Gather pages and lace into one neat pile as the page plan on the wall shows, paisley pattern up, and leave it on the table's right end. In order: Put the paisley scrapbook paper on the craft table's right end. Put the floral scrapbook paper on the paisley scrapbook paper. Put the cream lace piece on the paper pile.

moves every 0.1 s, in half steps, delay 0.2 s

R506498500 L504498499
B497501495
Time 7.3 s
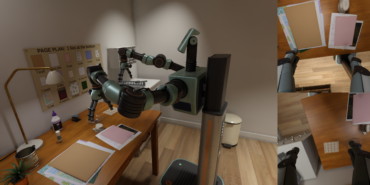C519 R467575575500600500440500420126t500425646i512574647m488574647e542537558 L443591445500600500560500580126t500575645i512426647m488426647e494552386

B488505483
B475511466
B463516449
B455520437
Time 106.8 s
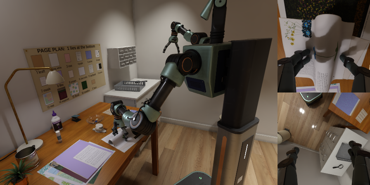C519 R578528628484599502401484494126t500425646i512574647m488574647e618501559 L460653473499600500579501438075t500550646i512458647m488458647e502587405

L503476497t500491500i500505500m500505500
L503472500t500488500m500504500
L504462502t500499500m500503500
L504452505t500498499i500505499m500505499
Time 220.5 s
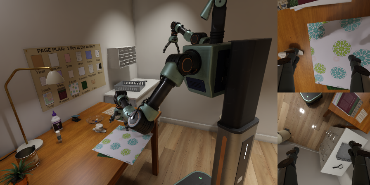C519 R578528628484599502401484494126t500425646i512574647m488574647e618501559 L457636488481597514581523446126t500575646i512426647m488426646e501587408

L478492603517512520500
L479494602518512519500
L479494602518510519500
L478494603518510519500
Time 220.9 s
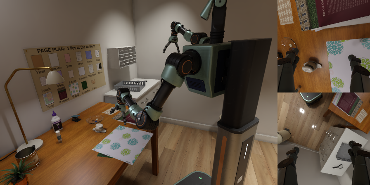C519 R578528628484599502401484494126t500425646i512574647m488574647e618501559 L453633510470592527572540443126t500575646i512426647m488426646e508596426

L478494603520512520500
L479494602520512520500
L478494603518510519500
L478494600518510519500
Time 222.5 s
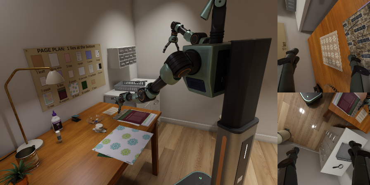C519 R578528628484599502401484494126t500425646i512574647m488574647e618501559 L437638576452559565535581453126t500574646i512426647m488426646e510578477

L508502494t500503499
L512502490
L520502486
L525502484t500504498
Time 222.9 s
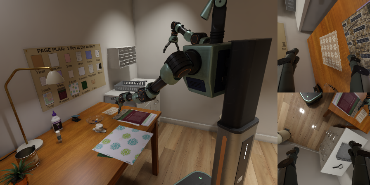C519 R578528628484599502401484494126t500425646i512574647m488574647e618501559 L438638576452559565535581452126t500573646i512426647m488426646e510579477

L527502482t500505498
L525502484t500505497
L518502487t500505497
L512502490
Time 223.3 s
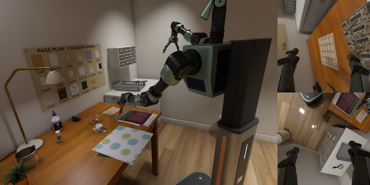C519 R578528628484599502401484494126t500425646i512574647m488574647e618501559 L442638574452559565535581452126t500573646i512426647m488426646e514585472

Lt500505498
Lt500505498
hold
hold
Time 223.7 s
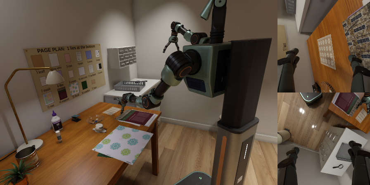C519 R578528628484599502401484494126t500425646i512574647m488574647e618501559 L444638573452559565535581453126t500575645i512426647m488426646e516587470

L502496493t500492500i500508499m500509500
L502488493t500487501i500512500m500513501
L500476494t500487501i500511500m500512500
L502468493t500491500i500511500m500511500
L510466475499498498500t500493500i500511500m500511500
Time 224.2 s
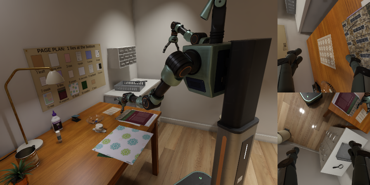C519 R578528628484599502401484494126t500425646i512574647m488574647e618501559 L444637573452559565535581452112t500565646i512436647m488437647e517588469

L521470453499494498500t500494500i500511500m500511500
L533472425497492497500t500494500i500511500m500510500
L542472407496490495500t500494500i500504500m500504500
L548476393496490495500t500493500i500504500m500503500
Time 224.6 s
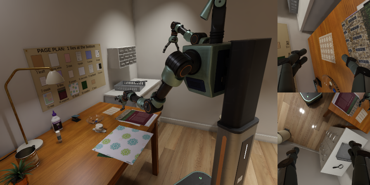C519 R578528628484599502401484494126t500425646i512574647m488574647e618501559 L447631566451560563537580453090t500556646i512449647m488450647e519592464

L553486389497488497500t500501500i500501500m500501500
L555496385495488497500t500501500i500504500m500504500
L556502384496488495500t500496500i500501500m500501500
L556502387496488495500t500497500i500499500
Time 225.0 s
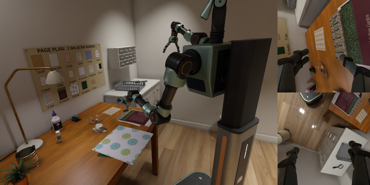C519 R578528628484599502401484494126t500425646i512574647m488574647e618501559 L457628544448563557543578454082t500552646i512453647m488453647e527602446

L556504387496486495500t500495500i500502500m500503500
L555504385496486495500t500498500i500500499m500499500
L555504385497488497500t500498500i500502500m500502500
L556504387497488497500i500499500m500499500
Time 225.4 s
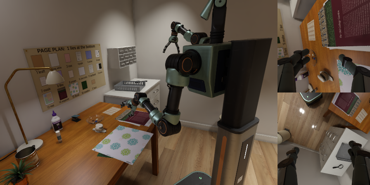C519 R578528628484599502401484494126t500425646i512574647m488574647e618501559 L469628520445567551550575456076t500548646i512455647m488456647e536605424

L556504387496486495500
L553502387496486495500
L549502390495488497500
L542504396495488497500
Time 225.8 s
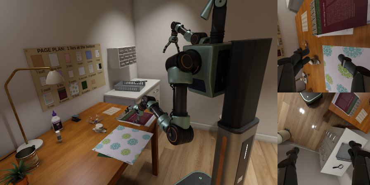C519 R578528628484599502401484494126t500425646i512574647m488574647e618501559 L480629497443569544556572459075t500547646i512455647m488455647e544602402

L533504403496488495500
L532510405497488497500
L533520403497486497500
L545534404499488498500
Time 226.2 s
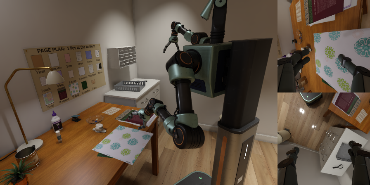C519 R579528628484599502401484494126t500425646i512574647m488574647e618501559 L488630476441572537561570462075t500547646i512455647m488455647e547590380

L556544405500490500500
L559546415498492501500
L553544429498494501500
L538534452
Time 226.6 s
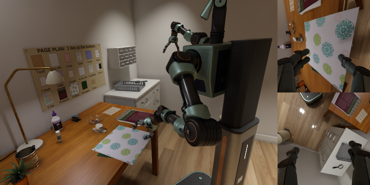C519 R578528627484599502401484494126t500425646i512574647m488574647e618501559 L497638456439573532564569466075t500547646i512454647m488455647e554575365

L522524471500498500500
L508510485
L502504493
hold
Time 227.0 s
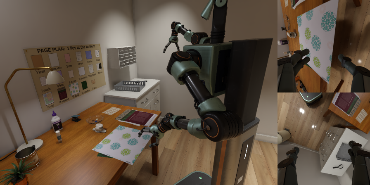C519 R579528628484599502401484494126t500425646i512574647m488574647e618501559 L504644448438572530565569468075t500547646i512454647m488455647e568568363

hold
L502498499
hold
hold
L500500500
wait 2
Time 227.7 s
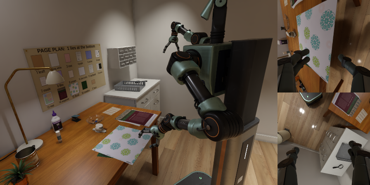C519 R579528628484599502401484494126t500425646i512574647m488574647e618501559 L504644447438573530565569467075t500547646i512454647m488455647e568568363

hold
L502504499504500505500t500493500i500507500m500507500
L502510499506500510500t500489500i500512500m500512500
L502518499509500516500t500490500i500512500m500512500
L501522502510500521500t500489500i500512500m500512500
